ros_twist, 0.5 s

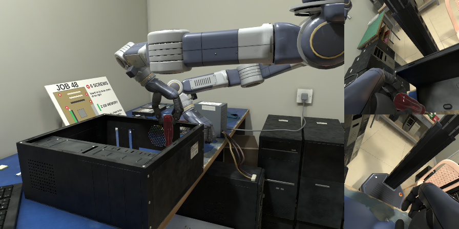R 483 -73 50, 0 0 -100, -100 2 0, 8, tips 18 31 106, 18 64 108, 6 44 74, -10 41 66, -21 39 60. L 515 116 186, 0 -4 -100, 87 49 -2, 24, tips 16 -28 124, 21 -68 125, 4 -66 124, -13 -62 121, -28 -64 109. Base. Camera 33 822 411, 53 -81 -24, -84 -55 -2

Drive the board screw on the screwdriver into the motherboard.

right_twist: {linear: {x: 0.000, y: 0.000, z: 0.000}, angular: {x: 0.00, y: 0.00, z: 0.00}}
right_gripper: {position: 0.009}
right_thumb: {thumb_x: 0.000, thumb_y: 0.000, thumb_z: 0.000}
right_index: {index_x: 0.000, index_y: 0.000, index_z: 0.000}
right_middle: {middle_x: 0.000, middle_y: 0.000, middle_z: 0.000}
right_ring: {ring_x: 0.000, ring_y: 0.000, ring_z: 0.000}
right_little: {little_x: 0.000, little_y: 0.000, little_z: 0.000}
left_twist: {linear: {x: 0.000, y: 0.000, z: 0.000}, angular: {x: 0.00, y: -0.01, z: -0.23}}
left_gripper: {position: 0.009}
left_thumb: {thumb_x: 0.000, thumb_y: 0.000, thumb_z: 0.000}
left_index: {index_x: 0.000, index_y: 0.000, index_z: 0.000}
left_middle: {middle_x: 0.000, middle_y: 0.000, middle_z: 0.000}
left_ring: {ring_x: 0.000, ring_y: 0.000, ring_z: 0.000}
left_little: {little_x: 0.000, little_y: 0.000, little_z: 0.000}
cmd_vel: {linear: {x: 0.000, y: 0.000}, angular: {z: 0.000}}
